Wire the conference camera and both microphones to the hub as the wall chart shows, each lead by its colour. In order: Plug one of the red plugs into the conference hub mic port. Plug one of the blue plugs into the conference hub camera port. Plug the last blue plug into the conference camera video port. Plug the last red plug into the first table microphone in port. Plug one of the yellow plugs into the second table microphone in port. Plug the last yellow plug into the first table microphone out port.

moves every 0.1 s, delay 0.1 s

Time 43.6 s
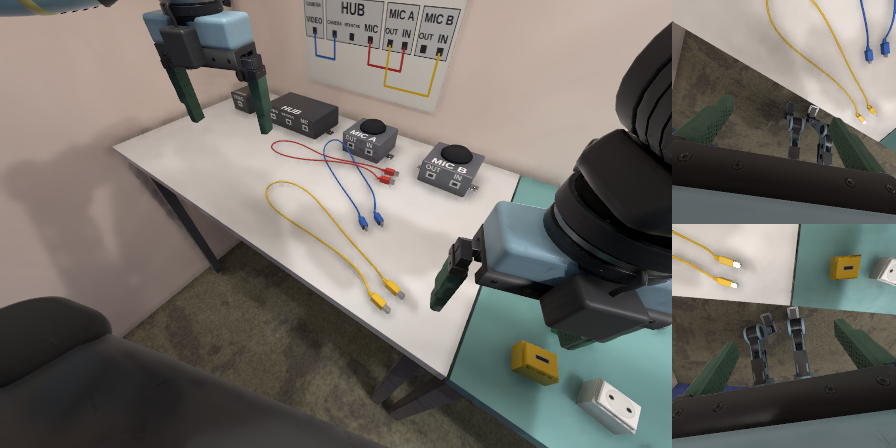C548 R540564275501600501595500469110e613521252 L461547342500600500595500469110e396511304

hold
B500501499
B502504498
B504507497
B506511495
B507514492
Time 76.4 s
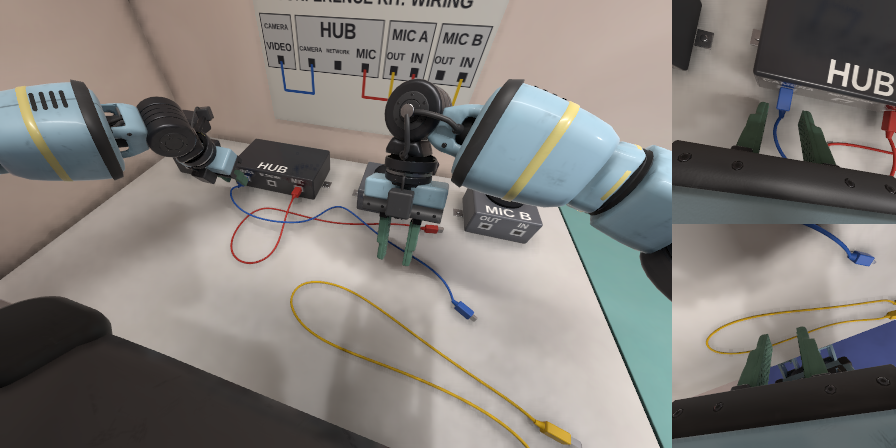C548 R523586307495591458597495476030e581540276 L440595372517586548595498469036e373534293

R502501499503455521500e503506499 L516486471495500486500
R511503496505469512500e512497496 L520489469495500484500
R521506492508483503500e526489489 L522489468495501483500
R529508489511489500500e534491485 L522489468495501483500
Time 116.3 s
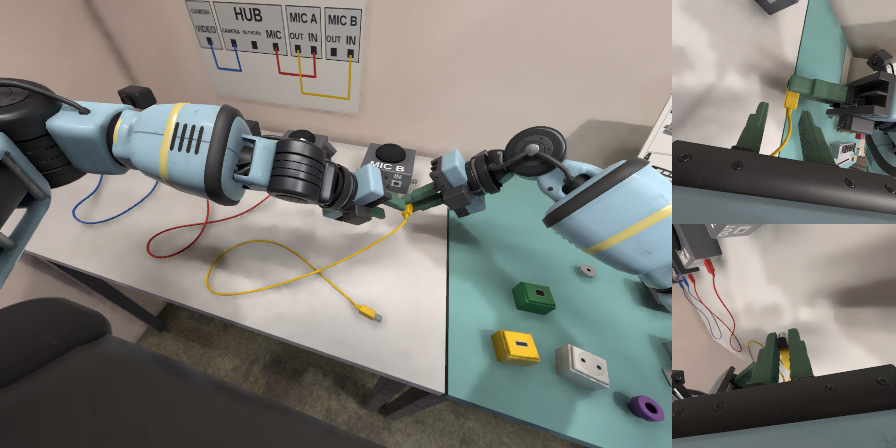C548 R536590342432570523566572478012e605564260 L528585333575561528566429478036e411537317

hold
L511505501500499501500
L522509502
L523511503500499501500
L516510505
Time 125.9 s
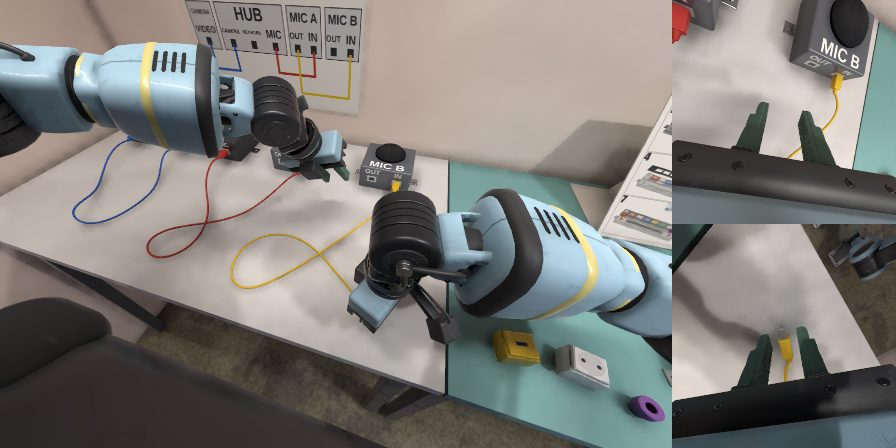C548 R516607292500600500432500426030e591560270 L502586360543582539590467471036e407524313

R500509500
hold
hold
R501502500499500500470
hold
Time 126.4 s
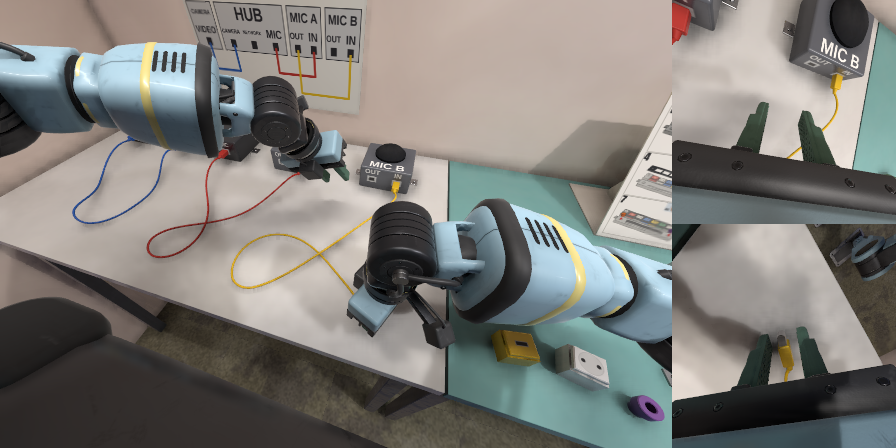C548 R516609292500600501432500426030e591561270 L502586360543582539590467471036e407524314

hold
hold
R498500497
R498488498 L499500498500500499500
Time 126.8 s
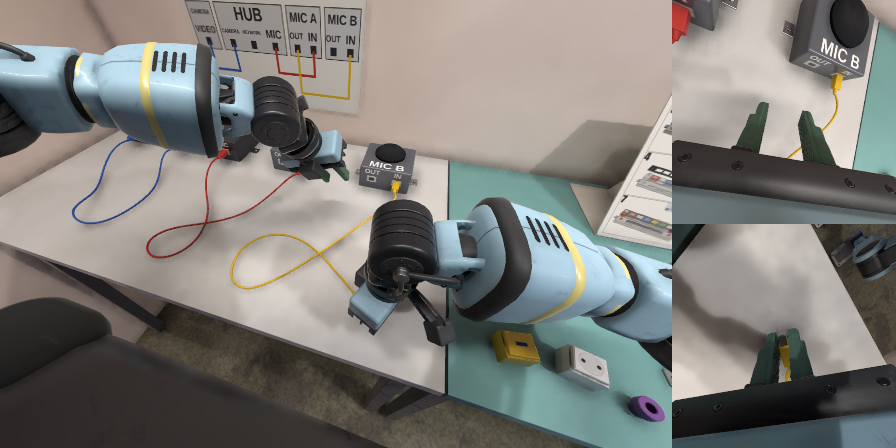C548 R517609292500600500432500427012e591561270 L502586360543582539590467471036e407524313

R499474499 L498500497499500497500
R500467500 L498500496499500496500
R500469500500496500500 L498500495499500496500
R500481500500477500500 L498500495499500496500
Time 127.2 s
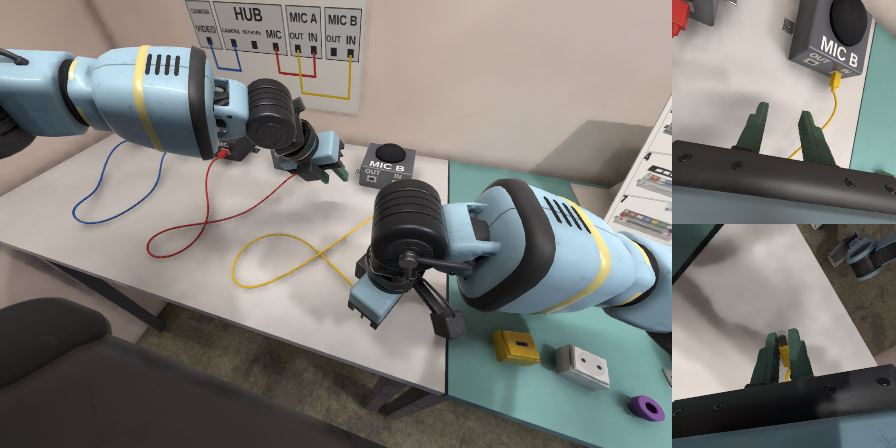C548 R517598292499600500433500426012e591554271 L501586359546580538588463471036e404525313

R500493500500458500500 L498500495499501495500
R500499501501449500500e499492501 L497500495498500495500
R500500500501448500500 L497500494498500496500
R500500500500448500500 L498499494499500496500
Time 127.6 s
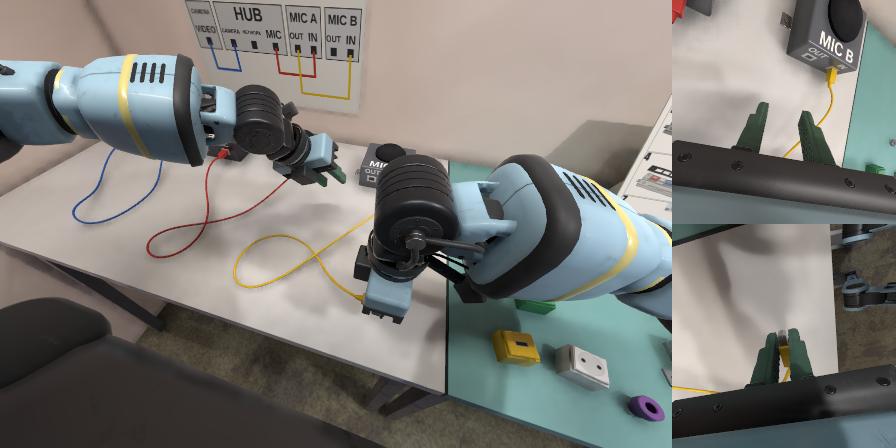C548 R517595292500600500489500401012e591551272 L500586356552578536585456472036e400527311

R500501500500448500500 L498500495499500496500
R500500500500448501500 L498500495499500495500
R500500500500447501500 L497500495498500495500
R500500500500447500500 L497499495498500496500
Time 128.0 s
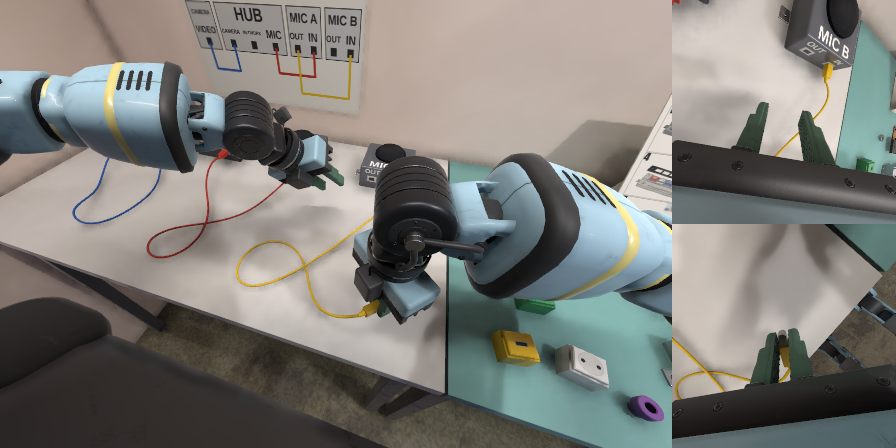C548 R517595292499600500563500422012e591551272 L499586354557575534582450473036e396529310

R500500502501451500500 L498500494499501496500e493500496
R497499513502470504500 L498500494499501496500
R493499526503490509500 L497499495499500495500
R490498536504498513500 L498499495498500495500
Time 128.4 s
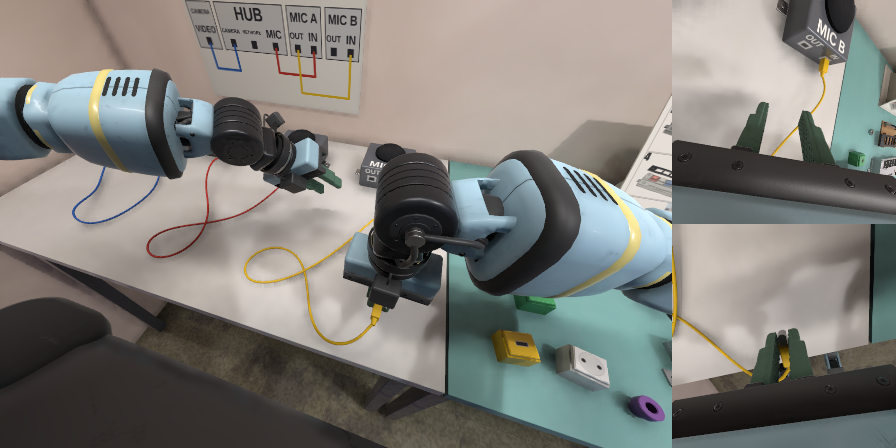C548 R516595296496600501595504468012e591551271 L498585352562572532579444474036e392530308

R489497541506500515500 L498500495498500496500
R489497544506500516500 L498500495499500496500
R489497544506500517500 L497500494499500495500
R488496544506501517500 L497500495498500495500
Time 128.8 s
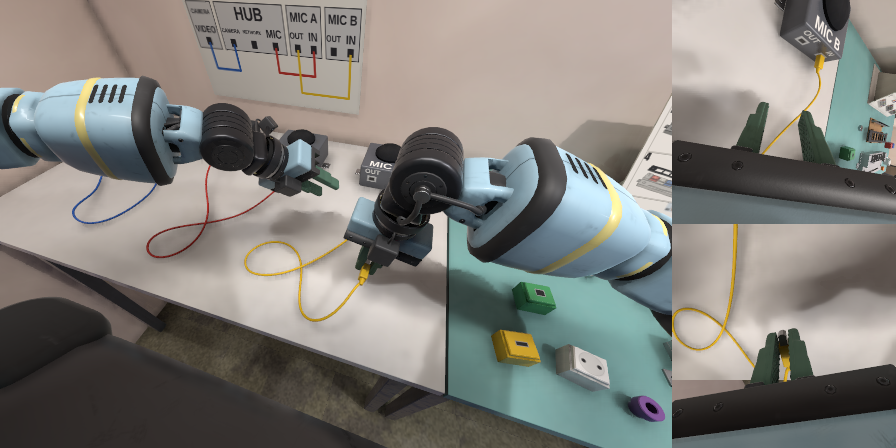C548 R511594314473596508591528470012e591556271 L497585349566568531575439475036e388532306

R489496544506501516500 L498500495499500496500
R489496544506501516500 L498500495499500496500
R489495544506500516500 L497500495498500496500
R489495543505500516500 L497500495498500496500
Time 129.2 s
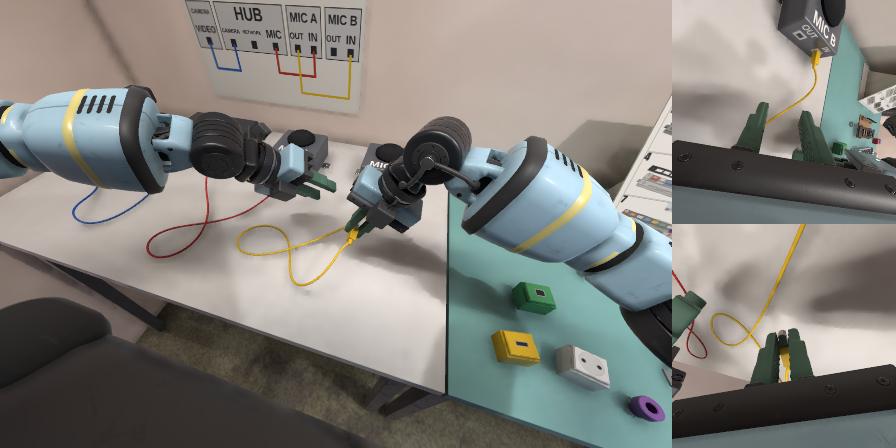C548 R507592333451586516582551473012e587561272 L495585347571564529571433476036e385534304

R489494543505501516500 L497499495499500495500
R490495538505501514500 L498499495499500496500
R492496531505501511500 L499499496499500497500
R495498518503501507500 L499500498
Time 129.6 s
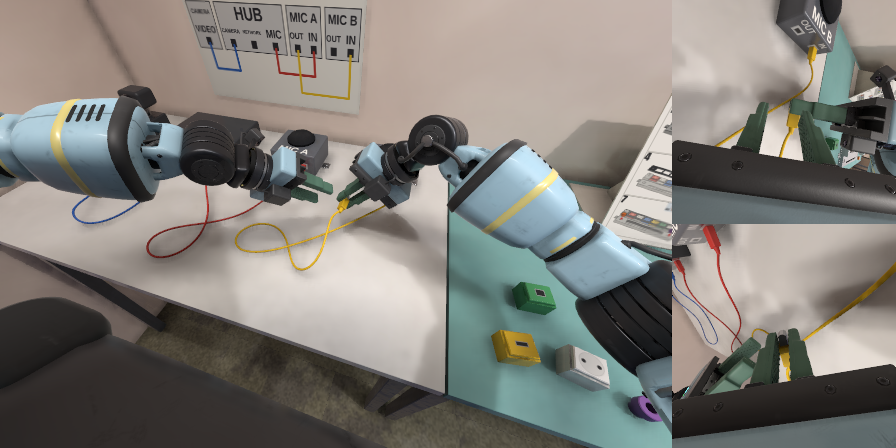C548 R503590350434572521569569477012e578565274 L494585345574561528566429478036e383535302

hold
L500500499
hold
L502501500
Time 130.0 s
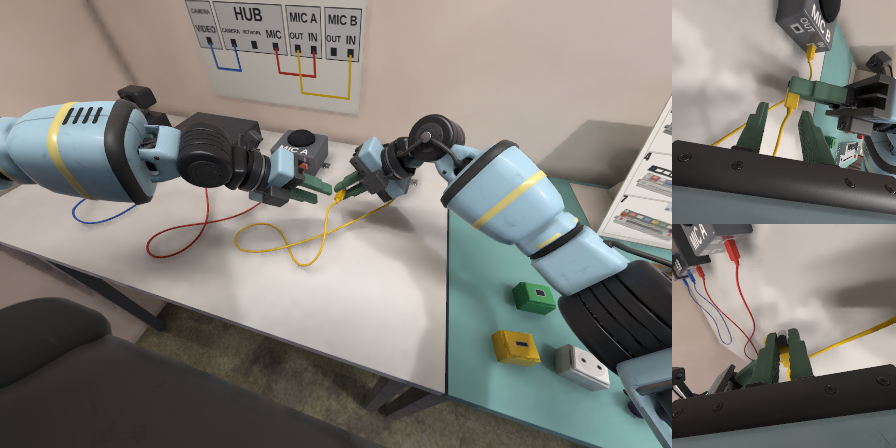C548 R502590353431569523566572478012e577565274 L494585344575560528566428478036e382536302

L511504501501501501500
L521508502501501503500
L522510503
L517510504500500501500e519500512
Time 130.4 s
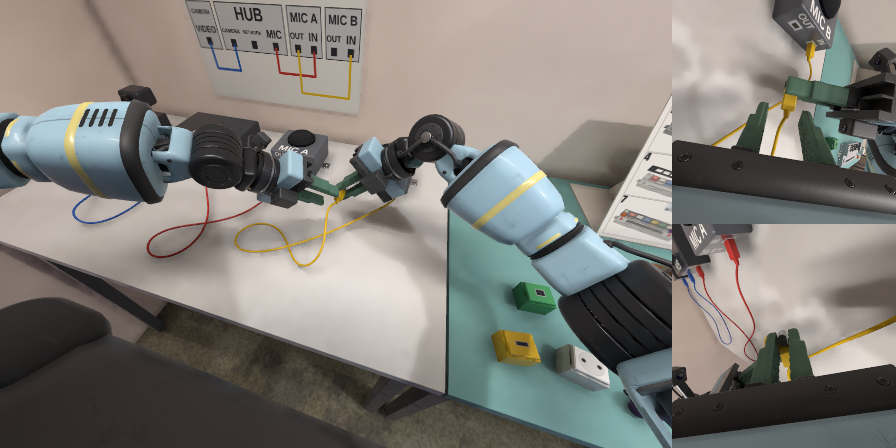C548 R502590353431569523566572478012e577565274 L500587345574562528567430477036e389536307

L508507503
L502502501
hold
hold
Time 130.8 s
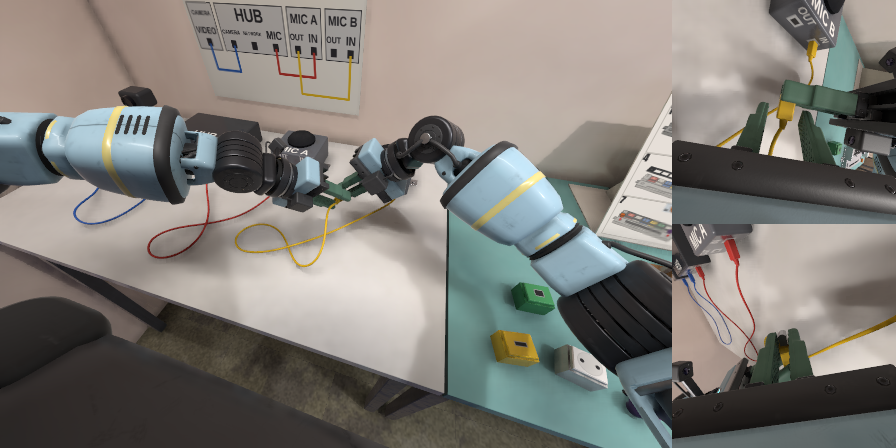C548 R502591353431569523566572478012e577565274 L504590346574562528568430477036e392537308

L500499500500500500464
hold
L500500500
hold
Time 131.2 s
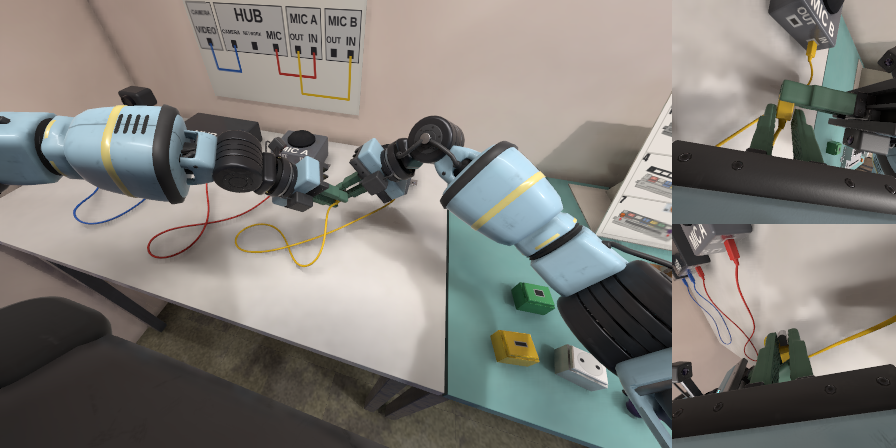C548 R502591353431569523566572478012e577565274 L503590346573562528568430477016e391536308

hold
hold
R500500500500500500518
hold
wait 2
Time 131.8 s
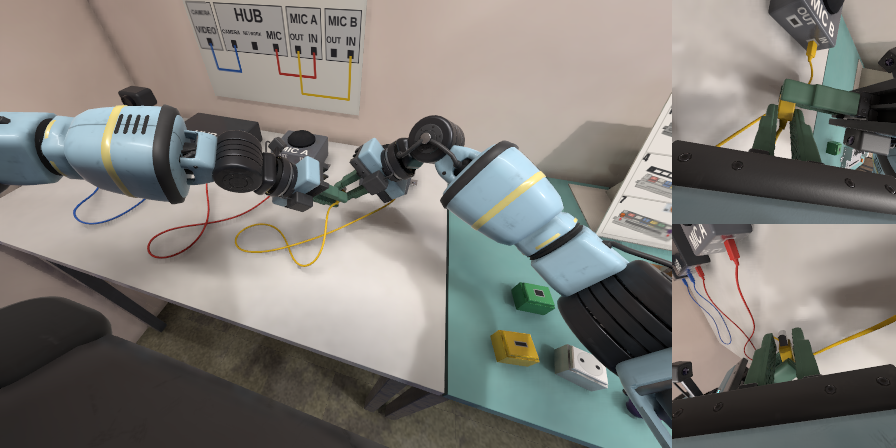C548 R502591353432569523566572478030e577565274 L504590346574562528568430477016e391536308

R504495499
R513486496
R524480491499500499500 L493501505501500503500
R532479485498499496500 L482502514503500508500
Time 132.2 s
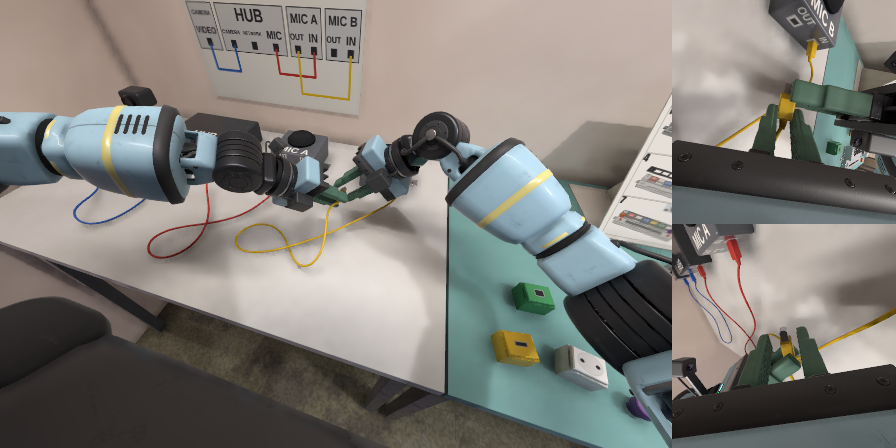C548 R506587352432569523566572478030e583563273 L503590346573562528568430477016e391536308

R538484477497499492500 L471503522504500513500
R542490470496500487500 L464504528505500516500
R545495466495500484500 L460504531505500518500e497489496
R546496465494499483500 L459503532505500518500e500488498
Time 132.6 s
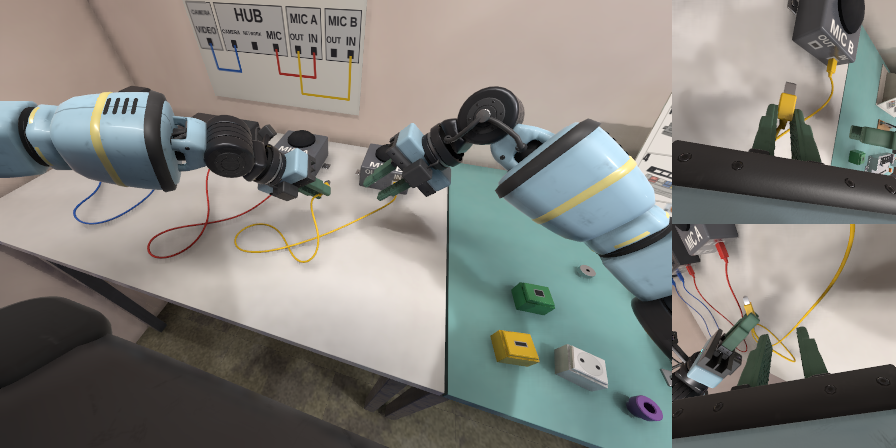C548 R523580341443580519576561475030e597557267 L490592357560573533580447472016e389532306

R546497465494499483500 L460503532506500518500e501491499
R547496465494500484500 L459504532506499518500e502493500
R547495465494500483500 L461506532506499518500e505494502
R547495464494500483500 L465511531506500518500e509496505
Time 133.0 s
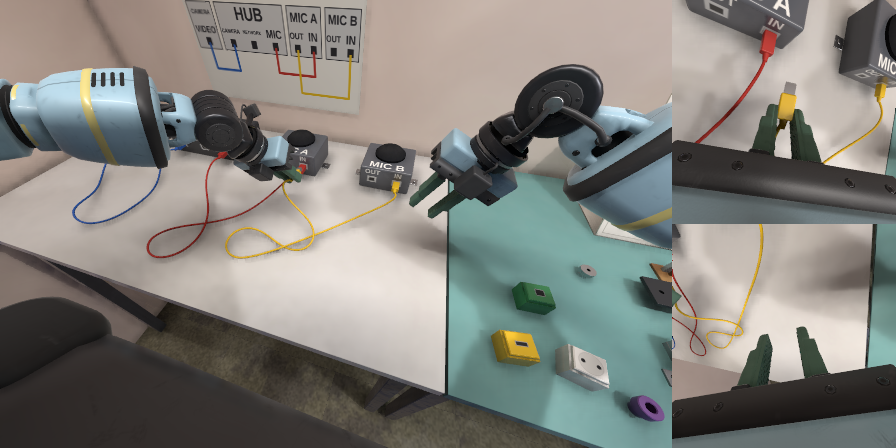C548 R543578325464592512588538471030e609550259 L472593371538583540591473469016e390529306

R544496466494500484500 L472519527505500517500
R539496471494499486500 L481526523504499515500
R527497480496499490500 L490523516503499510500
R512498491 L497512507502500505500
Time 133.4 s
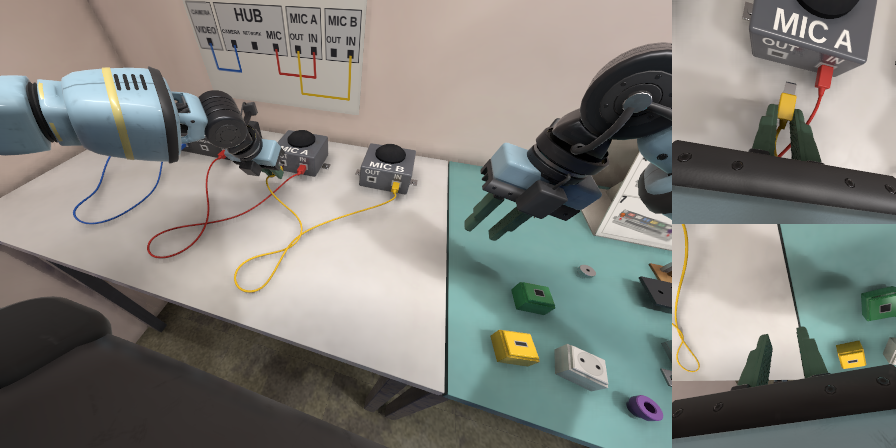C548 R561576312485599505594516469030e617545252 L462602382518587546595497468016e396530310

R502500498499500499500
hold
hold
hold
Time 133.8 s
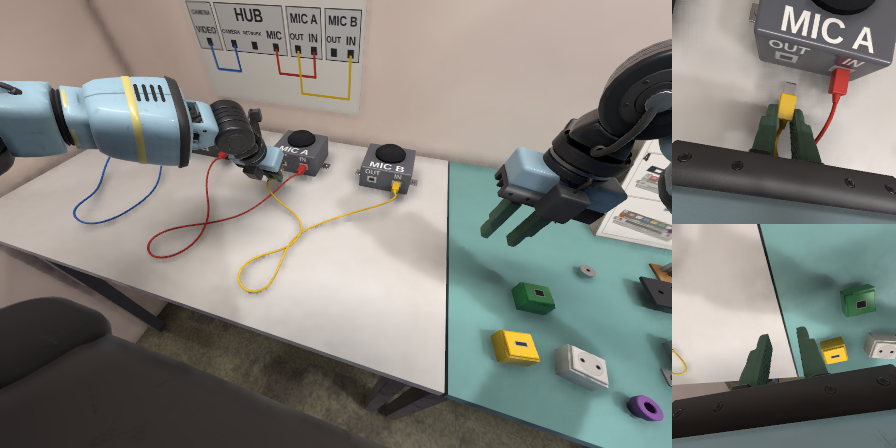C548 R562576310487599504594514469030e617545252 L462603383516587547595500468016e397530310

L497500506501499499500
L495501512
L497501512
L501500509
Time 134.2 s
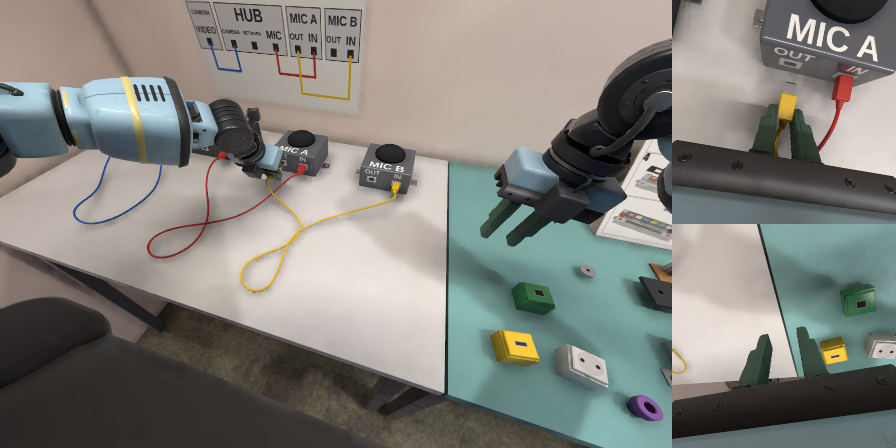C548 R562576310487599504594514469030e617545252 L460604386516586548595499469016e398531311

L502499508
L502500507
L503500509
L504500512e511499504
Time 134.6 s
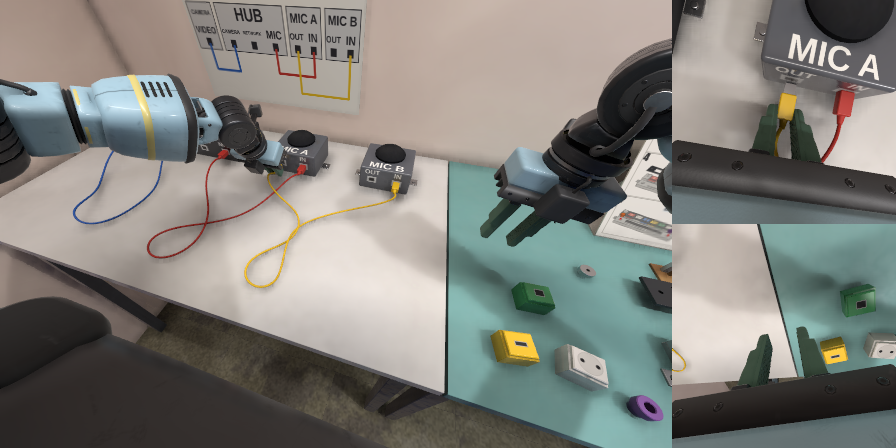C548 R562576310487599504594514469030e617545252 L461604390516586548595499469016e400532312

Re501497499 L505500513
L505500513
L504500511
hold
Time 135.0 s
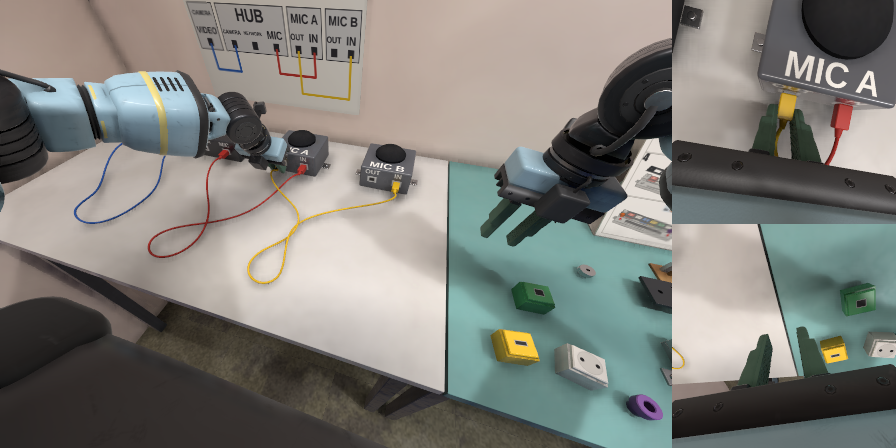C548 R562576311487599504594514469030e617544252 L463604394515587547595500469016e404532314

hold
L501500503
L500500499
L500500498
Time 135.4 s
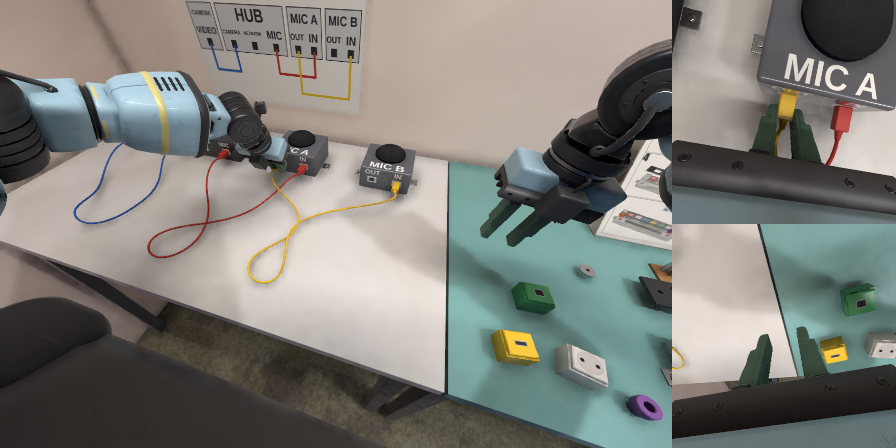C548 R562576310487599504594514469030e617544252 L462604393516587548595500469016e403532313

hold
hold
L501499499500500500515
L501500500
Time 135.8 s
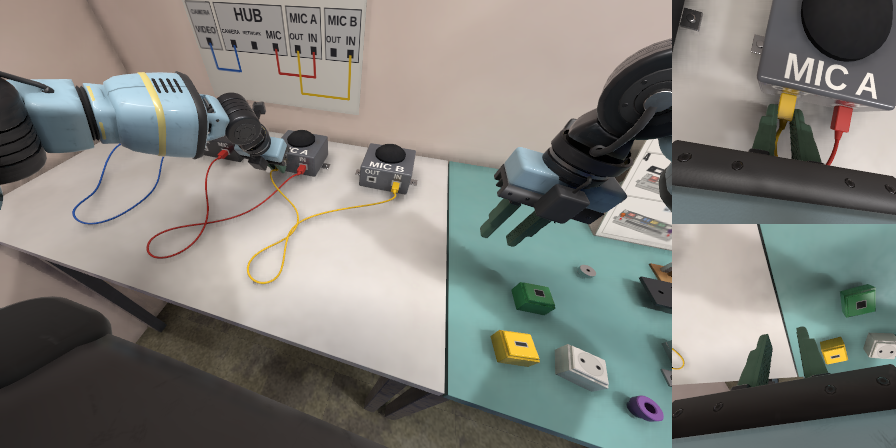C548 R562576310487599504594514469030e617544252 L462604393516586548595500469025e403532313

hold
L500499500
L498489495
L496479490
